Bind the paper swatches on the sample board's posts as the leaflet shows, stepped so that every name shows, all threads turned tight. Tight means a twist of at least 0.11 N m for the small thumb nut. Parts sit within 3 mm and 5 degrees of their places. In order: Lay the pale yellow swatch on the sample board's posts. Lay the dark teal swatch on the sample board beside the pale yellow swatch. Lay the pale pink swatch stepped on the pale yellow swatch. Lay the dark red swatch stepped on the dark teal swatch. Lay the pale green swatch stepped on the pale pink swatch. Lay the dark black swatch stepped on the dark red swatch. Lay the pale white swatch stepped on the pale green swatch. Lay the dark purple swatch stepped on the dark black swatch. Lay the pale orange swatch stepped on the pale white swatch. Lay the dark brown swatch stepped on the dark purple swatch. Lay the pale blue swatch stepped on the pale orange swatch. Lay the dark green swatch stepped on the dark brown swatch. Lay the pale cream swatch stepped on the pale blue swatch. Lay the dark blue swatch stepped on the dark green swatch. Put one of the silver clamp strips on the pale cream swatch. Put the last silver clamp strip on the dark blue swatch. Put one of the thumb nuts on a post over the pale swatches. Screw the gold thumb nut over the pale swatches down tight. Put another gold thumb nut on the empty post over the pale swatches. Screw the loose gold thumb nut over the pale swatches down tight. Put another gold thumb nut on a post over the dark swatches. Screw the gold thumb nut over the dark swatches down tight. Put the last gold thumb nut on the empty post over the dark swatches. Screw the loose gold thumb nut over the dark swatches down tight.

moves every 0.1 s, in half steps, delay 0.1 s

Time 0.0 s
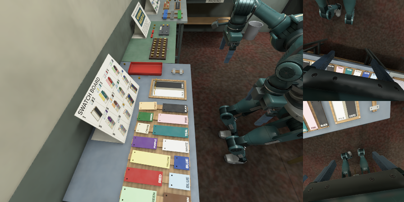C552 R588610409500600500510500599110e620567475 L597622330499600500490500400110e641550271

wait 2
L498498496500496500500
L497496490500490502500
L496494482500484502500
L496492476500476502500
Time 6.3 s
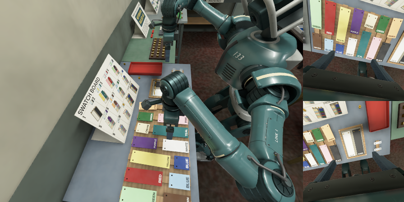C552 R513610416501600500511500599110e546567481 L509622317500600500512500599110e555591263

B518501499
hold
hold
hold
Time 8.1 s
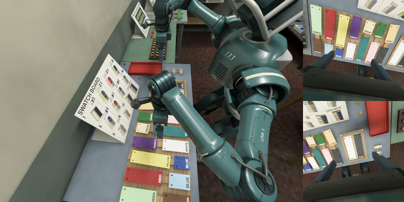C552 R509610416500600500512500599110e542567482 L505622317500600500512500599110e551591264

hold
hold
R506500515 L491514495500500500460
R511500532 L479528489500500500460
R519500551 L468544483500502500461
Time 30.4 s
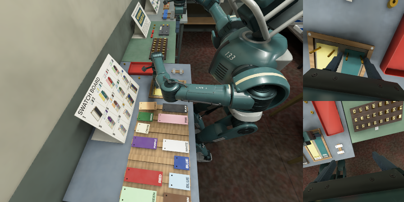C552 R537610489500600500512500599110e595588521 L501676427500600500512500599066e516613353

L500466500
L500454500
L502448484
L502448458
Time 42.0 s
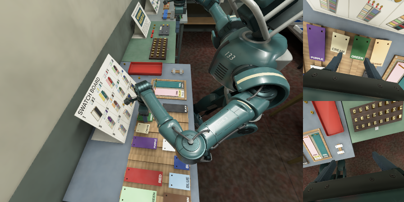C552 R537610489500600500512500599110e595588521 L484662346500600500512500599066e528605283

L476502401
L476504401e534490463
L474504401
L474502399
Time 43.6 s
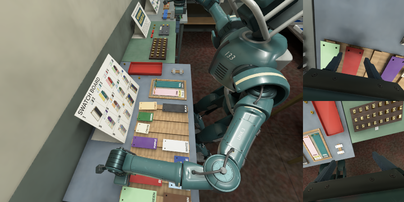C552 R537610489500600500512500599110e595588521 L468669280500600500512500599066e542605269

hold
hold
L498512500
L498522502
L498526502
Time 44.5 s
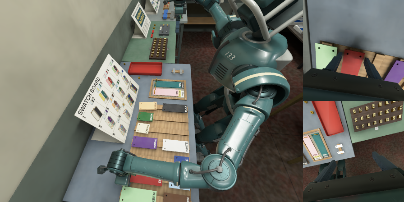C552 R537610489500600500512500599110e595588521 L468674280500600500512500599066e541607270

hold
hold
hold
L500496500
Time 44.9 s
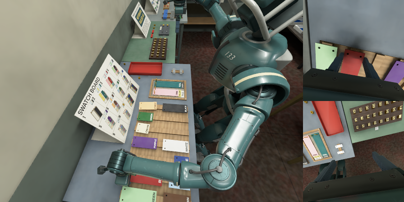C552 R537610489500600500512500599110e595588521 L468674280500600500511500599058e541607270

L500482500
L500464502
L506446517
L511440538e507476493
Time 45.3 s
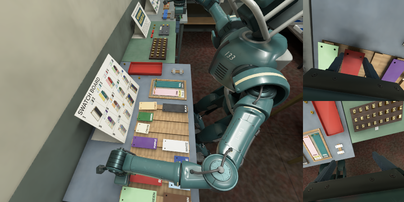C552 R537610489500600500512500599110e595588521 L468667282500600500511500599057e542605269

L518460567e503480496
L525488595
L527502605
L527502605
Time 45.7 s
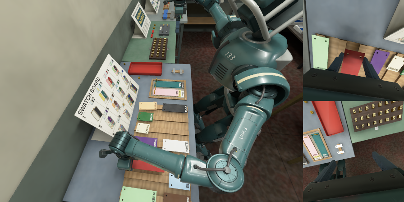C552 R537610489500600500512500599110e595588521 L473662301500600499511501599057e541603270

L527502603
L527502605
L527502605
L527504605
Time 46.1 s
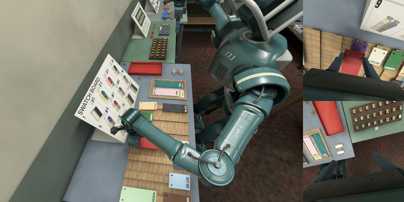C552 R537610489500600500512500599110e595588521 L478662321500600500511500599057e536604275

L527504603e464500537
L527502603
L527500605
L527502605
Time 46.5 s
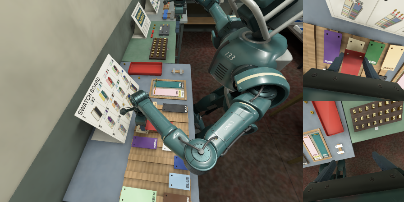C552 R537610489500600500512500599110e595588521 L484663344500600500511500599057e527605285

L527502603500502500500
L527502603
L527502605
L525502605
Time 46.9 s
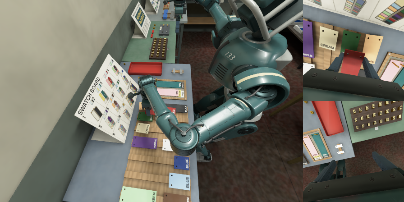C552 R537610489500600500512500599110e595588521 L490663367500600500511500599057e518607300

L527502603
L527502603
L527502605e483500590
L527502605e488498593
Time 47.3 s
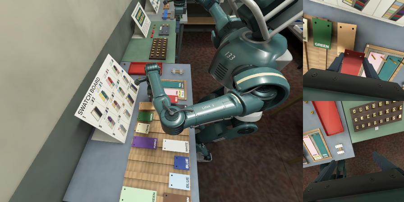C552 R537610489500600500512500599110e595588521 L496664391500600500511500599057e513608320

L525502603e494500596
L526502601
L524500597
L522500584
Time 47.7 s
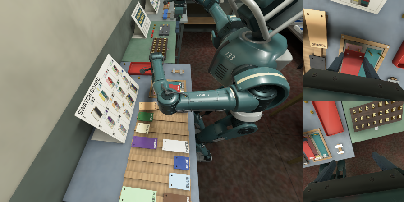C552 R537610489500600500512500599110e595588521 L502664413500600500511500599057e513608342

L517502563
L512502542
L505500521
L501500506
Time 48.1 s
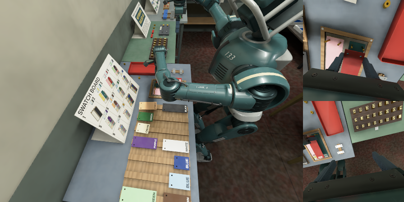C552 R537610489500600500512500599110e595588521 L505665426500600500511500599057e515608352

hold
hold
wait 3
L498500502
L492502501
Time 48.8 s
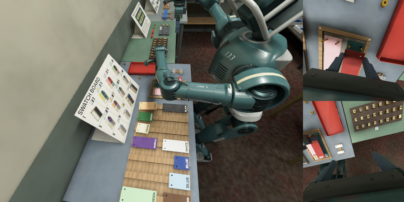C552 R537610489500600500512500599110e595588521 L505665426500600500511500599057e515608352

L490502501
L490504501
L490504503
L490504503
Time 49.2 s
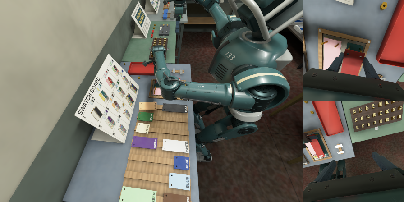C552 R537610489500600500512500599110e595588521 L503666426500600500512500599057e515608352

L490504501
L494506501500498500500
L496508499
L498510500
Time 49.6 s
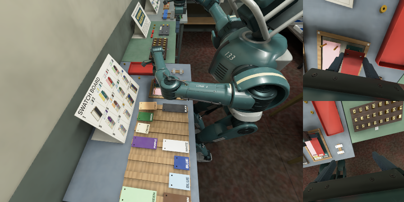C552 R537610489500600500512500599110e595588521 L501667427500600500511500599057e516609353

L500512500
L500510500
L498508500
hold
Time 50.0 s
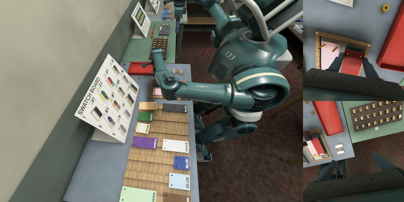C552 R537610489500600500512500599110e595588521 L501669427500600500511500599057e516610353

hold
L504498501
L504500499
L501500496
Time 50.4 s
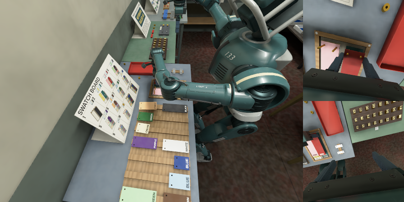C552 R537610489500600500512500599110e595588521 L501669427500600500511500599057e516610353

L500500498
L499500504
L501502506
L500502502
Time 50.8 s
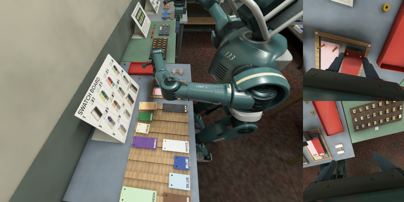C552 R537610489500600500512500599110e595588521 L501669427500600500510500599057e516610353

L500506500
L500510500
L500510500
L500510500
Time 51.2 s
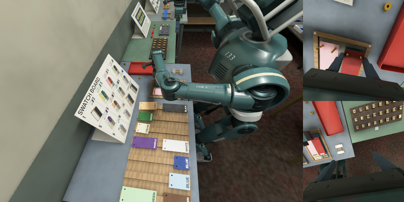C552 R537610489500600500512500599110e595588521 L501671427500600500511500599057e516611353

L500510500
L500510500
L500512500
L500512500
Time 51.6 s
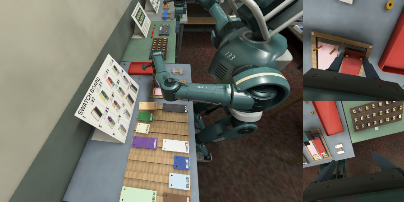C552 R537610489500600500512500599110e595588521 L501674427500600500511500599057e516612353

L500510500
L500510500
L500508500
L500504500
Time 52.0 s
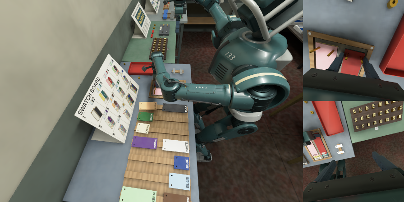C552 R537610489500600500512500599110e595588521 L501676427500600500511500599057e517613353

hold
hold
L500502500500500500510
L500502500500500500509
hold
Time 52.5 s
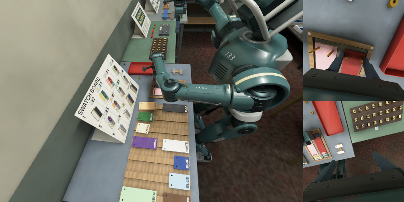C552 R537610489500600500512500599110e595588521 L501676427500600501511499599066e517613353

hold
L500496500
L500484500
L500466500
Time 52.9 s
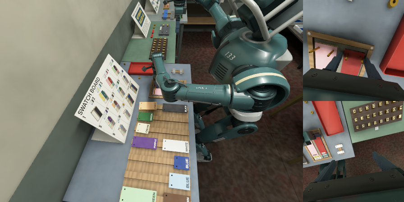C552 R537610489500600500512500599110e595588521 L501675427500600500511500599066e516613353

L500452500
L496446483
L490446456
L484460427
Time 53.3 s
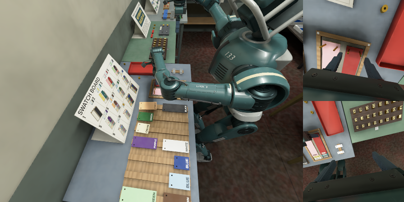C552 R537610489500600500512500599110e595588521 L501664424500600500511500599066e514607348

L481484408
L479500398
L477504398
L477504398
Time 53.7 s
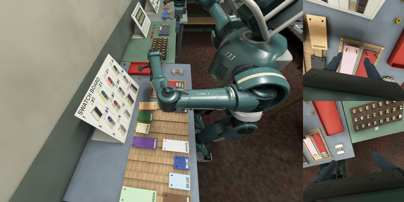C552 R537610489500600500512500599110e595588521 L496661404500600501511499599066e512606327

L479504398
L479502396
L479502398
L479504398
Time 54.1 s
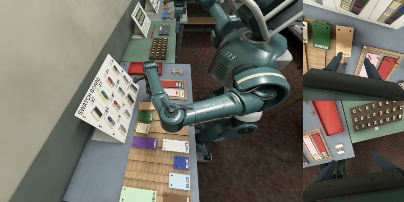C552 R537610489500600500512500599110e595588521 L491661381500600501511499599066e516606307

L479504398
L479502398
L479502398
L479504398
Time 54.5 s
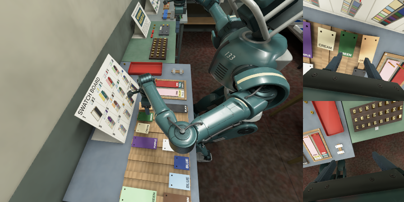C552 R537610489500600500512500599110e595588521 L487662358500600500511500599066e524605290

L477504398
L477502398
L479502398
L479502398
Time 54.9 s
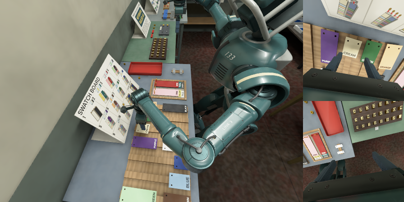C552 R537610489500600500512500599110e595588521 L481663332500600500511500599066e533605278

L477504398
L477504398500502500500
L479502398
L479502398e523488479
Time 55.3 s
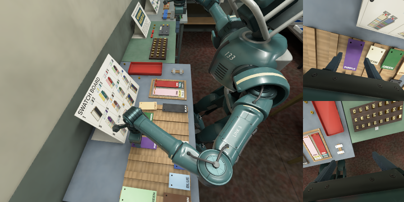C552 R537610489500600500512500599110e595588521 L477663312500600501512499599066e541604271

L477502398
L477502398
L479504398
L478504400
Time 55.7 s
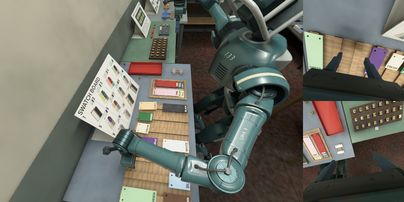C552 R537610489500600500512500599110e595588521 L472664289500600501512499599066e544603268

L476502400
L478502402
L481504412
L485512437
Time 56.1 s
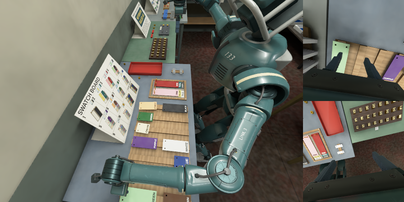C552 R537610489500600500512500599110e595588521 L467665267500600501512499599066e541604270

L492524469
L496524489
L498512498
hold
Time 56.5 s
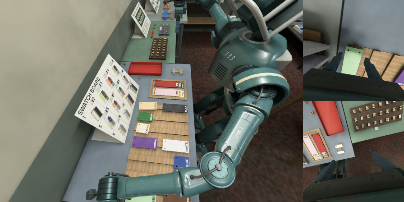C552 R537610489500600500512500599110e595588521 L466669261500600500512500599066e539606272

hold
hold
hold
L500512500
L500522500
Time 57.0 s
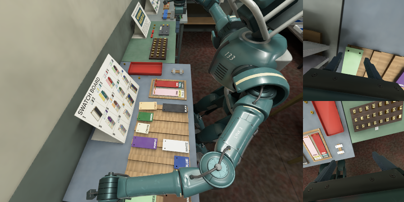C552 R537610489500600500512500599110e595588521 L466669261500600500512500599066e540606271

L500526500
L500522500
L500512500
L500504500
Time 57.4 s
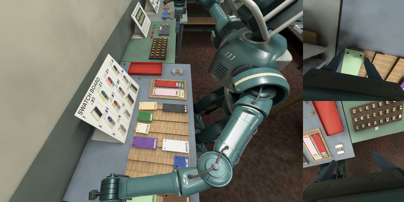C552 R537610489500600500512500599110e595588521 L466674261500600500512500599066e539608272

hold
L500500500500500500480
hold
hold
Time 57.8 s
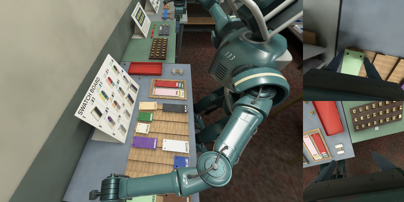C552 R537610489500600500512500599110e595588521 L466674261500600500512500599058e539608272

hold
L500490500
L500472500
L503454510
